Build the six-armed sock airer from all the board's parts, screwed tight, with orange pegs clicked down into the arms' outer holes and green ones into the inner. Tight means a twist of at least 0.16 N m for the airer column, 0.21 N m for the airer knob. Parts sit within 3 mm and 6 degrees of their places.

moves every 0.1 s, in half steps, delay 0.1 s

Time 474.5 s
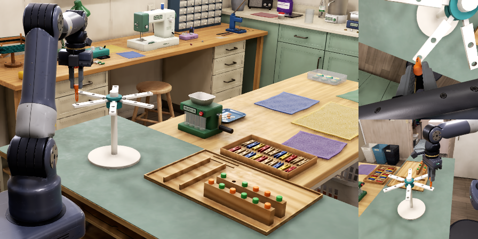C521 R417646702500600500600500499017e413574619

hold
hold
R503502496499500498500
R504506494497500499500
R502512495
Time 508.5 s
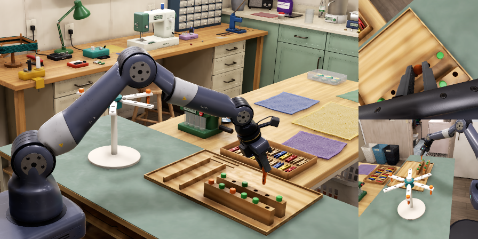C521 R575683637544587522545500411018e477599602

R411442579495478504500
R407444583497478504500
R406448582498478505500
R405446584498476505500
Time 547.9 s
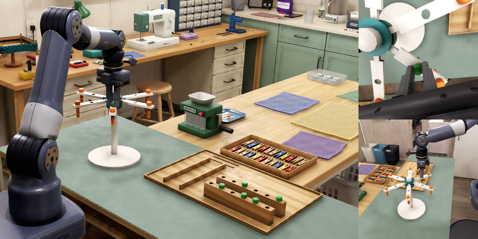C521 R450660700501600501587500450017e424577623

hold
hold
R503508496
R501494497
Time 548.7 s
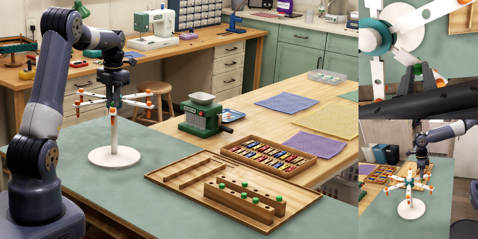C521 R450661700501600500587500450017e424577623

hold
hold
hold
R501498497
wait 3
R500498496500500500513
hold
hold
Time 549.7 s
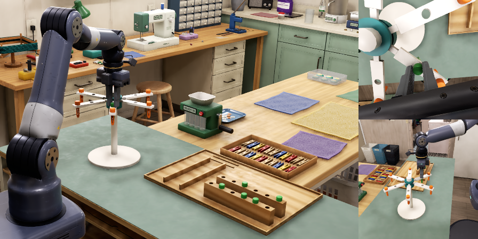C521 R450661700501600500587499450023e424577623

hold
R502494499
R501474497
R509456491500502500500
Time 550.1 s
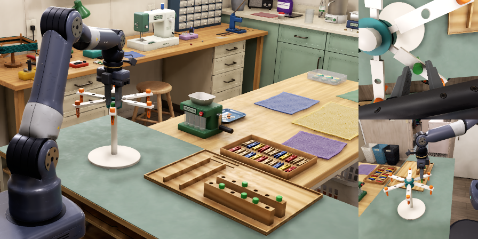C521 R450660700501600500587499450030e424577623

R536454472500508500500
R567460455500514500500
R591466440500518500500
R604470429500520500500
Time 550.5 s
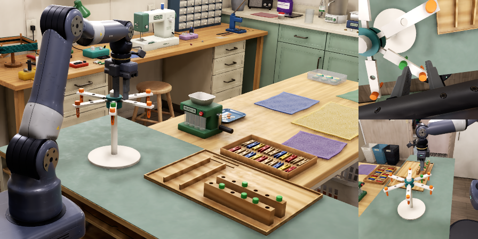C521 R459651693501600500583499444030e425575619

R608482425500522500500
R611494426500522500500
R609510427500522500500
R607524428500524500500
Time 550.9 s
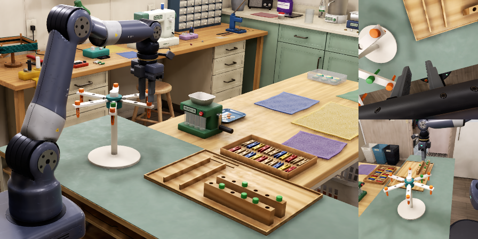C521 R483648678500600500573500431030e432574612

R604538429499522498500
R604546429499522498500
R602552430500522500500
R599556434500522500500
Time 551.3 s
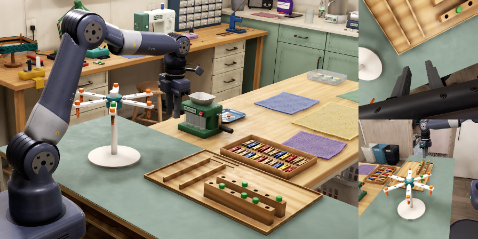C521 R508658661500600500558501419030e445578610

R597556435499522498500
R596556437499520498500
R599558434499520498500
R597556435499522498500
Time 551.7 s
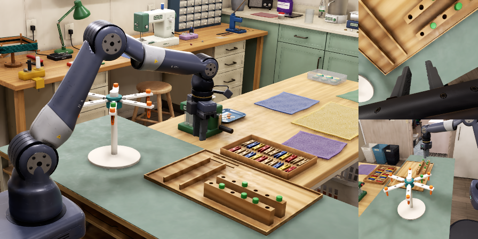C521 R527669649499600500546500411030e456583609

R596554435499522498500
R599556434500522500500
R597556435502520499500
R592554437501520497500
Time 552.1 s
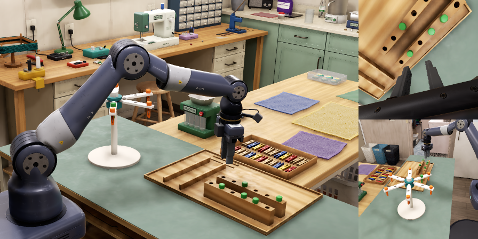C521 R549681634499600500531500405030e472595607

R584550443499518498500
R569542454499514498500
R550534466499512498500
R533528476499508498500
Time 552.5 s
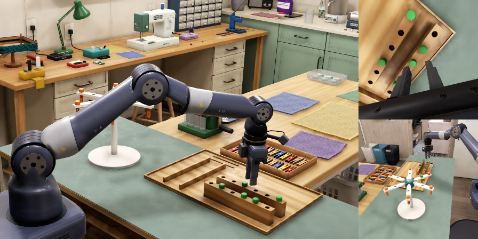C521 R567693622500600500518500402030e488613602

R518526487500504500500
R508522494
R501512497
hold
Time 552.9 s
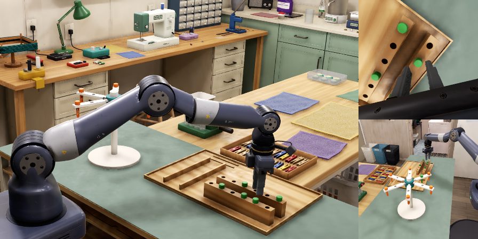C521 R570697620499600500516500401030e490618601

hold
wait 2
R496498502
R495496503
hold
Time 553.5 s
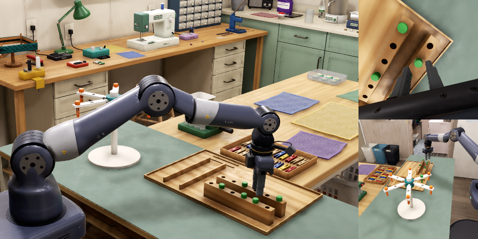C521 R570697620500600500516500401030e490618601

hold
hold
R496512497
R494524496
R495530498
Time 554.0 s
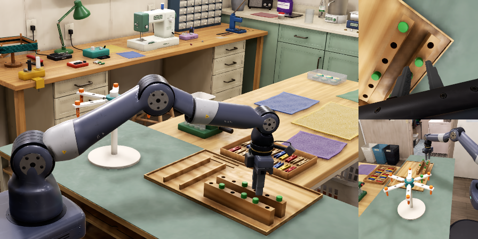C521 R569698620500600500516500401030e490618601

R496528497
R497524499
R497518499
R497510499
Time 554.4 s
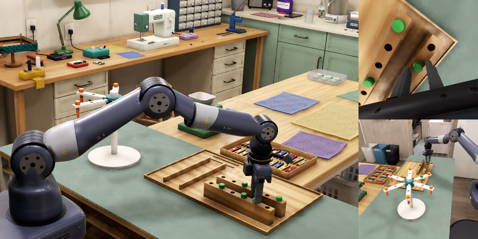C521 R569705620499600500516500401030e491620602

hold
hold
R500496500499502498483
hold
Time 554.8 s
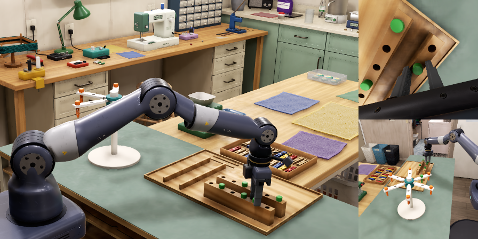C521 R569706620499600500516500401030e491620602

R497498499500500500500
hold
hold
hold
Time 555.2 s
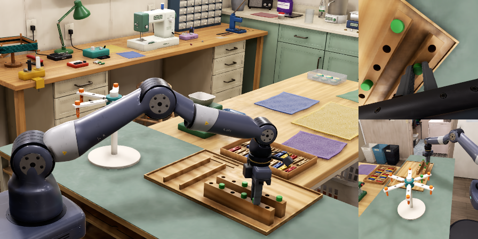C521 R569706620500600500516500401018e491620602

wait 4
R499478498
R497454499
R496422500
R490406507500498500500
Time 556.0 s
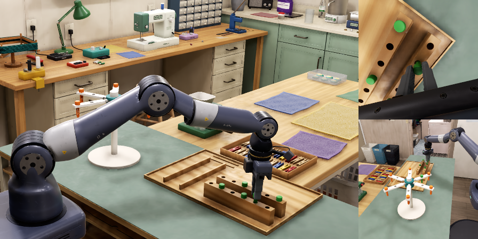C521 R569700620500600500516500401018e490618601

R467402529500492500500
R440416552500484500500
R419428569500480500500
R410438577500478500500
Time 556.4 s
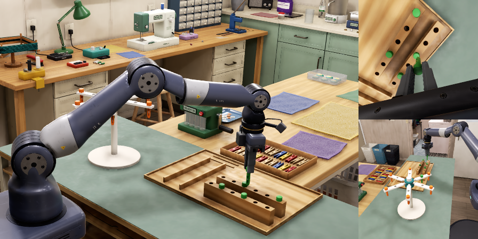C521 R558679630501600500526500403018e479602605

R409442580501478502500
R411444579501478502500
R409442580501476502500
R409444580500476500500
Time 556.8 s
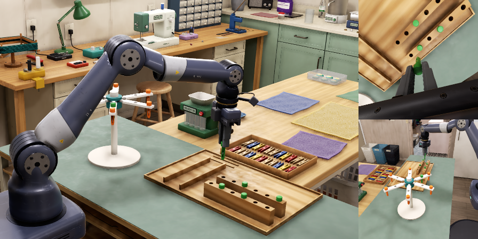C521 R541668646500600500540500408018e468593609

R411444579500478500500
R409444580501478502500
R408444581501478502500
R409444580500476500500
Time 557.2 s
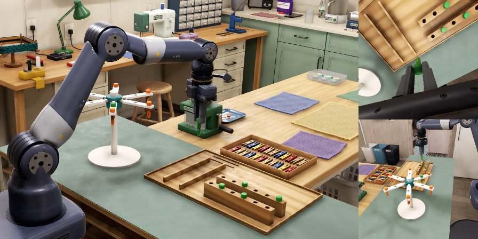C521 R519655666500600500557500418018e453584615

R409446580500476500500
R408452581501476502500
R408460583501478502500
R407468583503478501500
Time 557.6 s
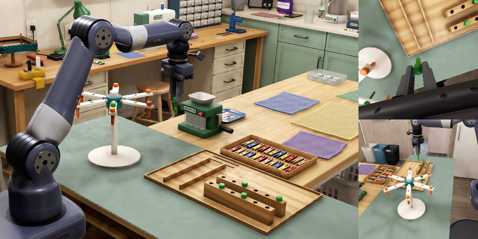C521 R502645682500600500569500428018e446582619

R403478585502476499500
R403488585500476500500
R409498580501478502500
R420504570501482502490
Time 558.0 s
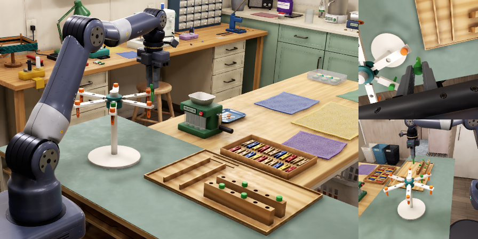C521 R481642701501600500580499441018e438583627

R435508555500486500500
R453510542500488500500
R472512524
R485516511503496501500
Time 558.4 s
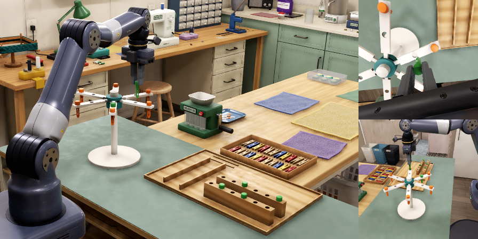C521 R468644713500600499586499449017e434587636

hold
R498502496
hold
hold
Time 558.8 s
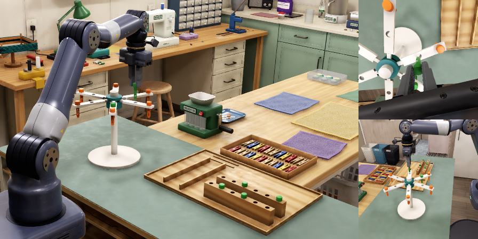C521 R467646713500600500587500450017e434587636

hold
hold
R503498496
R505498496
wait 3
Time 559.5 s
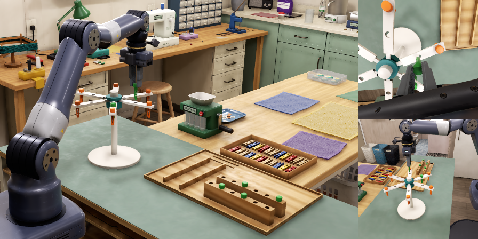C521 R468646713500600500587500450017e434587636

R498502496496500500500
R498506496494500501500
R501512497
R500518496
R500524496
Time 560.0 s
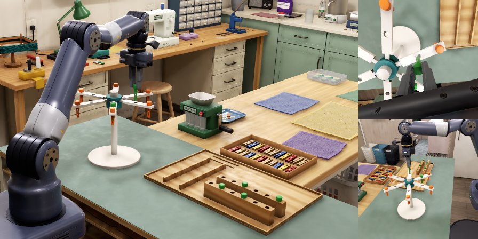C521 R468647713500600497587499450017e434588637

R498526496
R500530496
R501530497
R501530497
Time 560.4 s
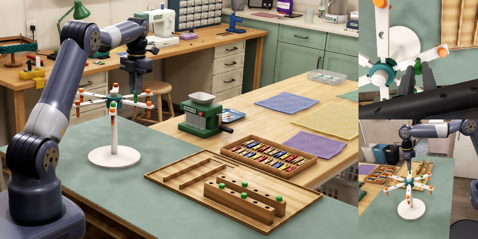C521 R468653713500600498587499450017e434588637

R500528496
R500524496
R499522498
R499520498
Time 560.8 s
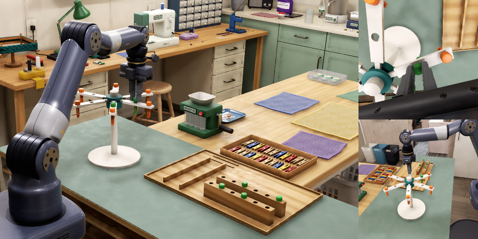C521 R468660713500600498587499450017e435589638

R498522496
hold
R500516496
R499502498
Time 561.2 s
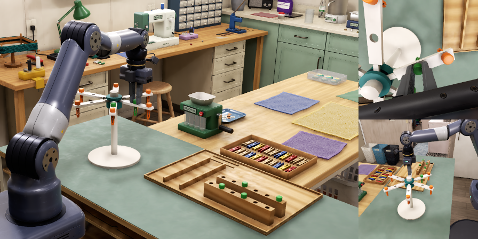C521 R468661713500600499587499450017e435589638

R499488498
R499486498
R500488496
hold
